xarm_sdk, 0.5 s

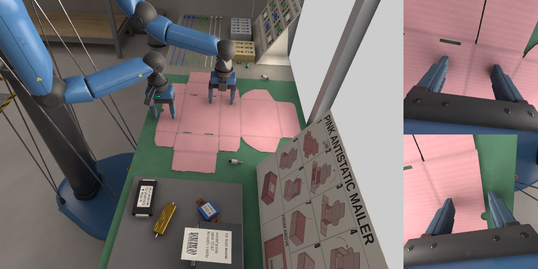R 373 -41 20, 7 0 -100, -100 1 -7, 60. L 587 74 15, 0 -1 -100, 100 0 0, 75. Base. Camera 569 -814 731, -5 69 -72, 100 8 1
right.set_servo_cartesian([372.7, -40.7, 20.3, -176.0, 0.1, -90.4])
right.set_gripper_position(543)
left.set_servo_cartesian([587.2, 74.1, 14.8, 179.9, 0.4, 90.0])
left.set_gripper_position(682)
base.move(0.0, 0.0, 0.0)

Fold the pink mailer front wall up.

right.set_servo_cartesian([376.8, -41.0, 20.1, -176.1, 0.1, -90.4])
left.set_servo_cartesian([585.1, 74.3, 2.7, 180.1, 0.6, 90.1])
left.set_gripper_position(687)
base.move(0.2, 0.0, 0.0)
